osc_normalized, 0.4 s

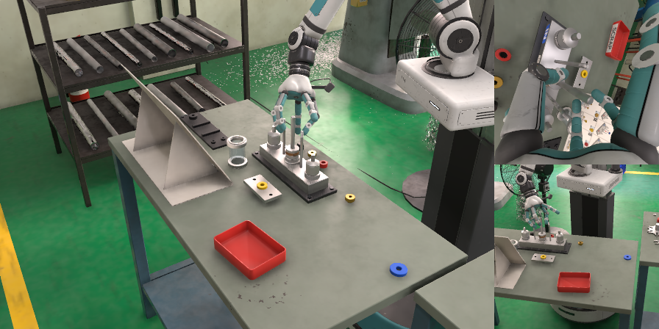R 532 31 152, 28 57 -77, 96 -21 19, 53, tips 0 -34 147, 112 -36 129, 21 29 146, -20 28 147, -113 -36 129. Base. Camera 906 1274 857, -16 -83 -54, -98 21 -3

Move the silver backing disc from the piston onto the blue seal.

[-0.001, 0.002, -0.288, 0.000, 0.000, 0.000, 0.47, 0.000, 0.024, -0.004, -0.003, 0.002, 0.004, -0.007, -0.007, -0.001, 0.009, -0.016, -0.005, 0.002, -0.001, 0.002, 0.000, 0.000, 0.000]
